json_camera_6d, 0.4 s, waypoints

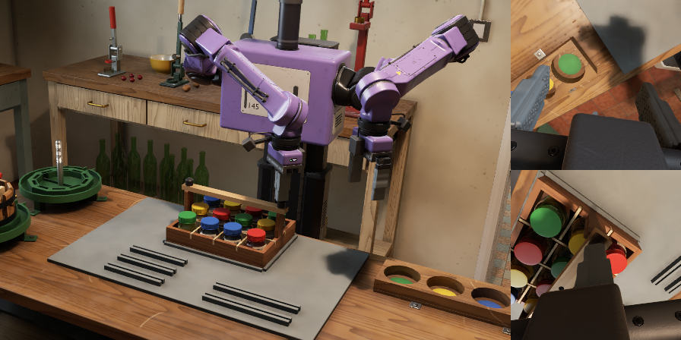R 63 61 1576, -5 93 36, 37 35 -86, 0. L 244 34 1457, -6 93 36, -35 -35 87, 94. Base. Camera 789, 6 -93 -36
{"right": {"position": [0.063, 0.061, 1.576], "rotation": [0.929, -0.085, 0.359, 0.365, 0.351, -0.862], "gripper": 0.000}, "left": {"position": [0.244, 0.034, 1.457], "rotation": [-0.936, 0.074, -0.343, -0.346, -0.355, 0.868], "gripper": 0.094}, "base": [0.000, 0.000, 0.000]}

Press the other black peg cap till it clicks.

{"right": {"position": [0.062, 0.068, 1.578], "rotation": [0.929, -0.086, 0.360, 0.366, 0.356, -0.860], "gripper": 0.027}, "left": {"position": [0.244, 0.035, 1.455], "rotation": [-0.936, 0.075, -0.343, -0.346, -0.357, 0.868], "gripper": 0.094}, "base": [0.000, 0.000, 0.000]}
